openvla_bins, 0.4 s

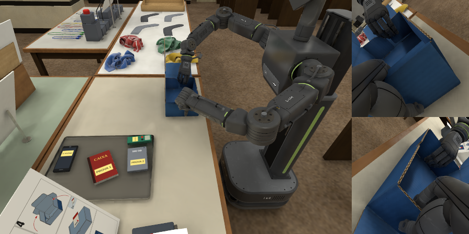R 51 -194 1150, -15 75 65, -4 65 -76, 0, tips 13 31 104, 18 41 105, 5 42 104, -11 41 103, -23 46 91. L 44 -21 982, 0 69 72, 10 72 -69, 4, tips 15 -30 104, 15 -46 104, 4 -47 104, -10 -48 102, -24 -50 92. Base. Camera 642, 1 -76 -65

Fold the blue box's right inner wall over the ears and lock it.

125 131 130 128 128 128 0 128 128 128 128 128 128 128 128 128 128 128 128 128 128 128 128 128 128 128 128 128 0 128 128 128 128 128 128 128 128 127 128 128 128 127 128 128 128 128 128
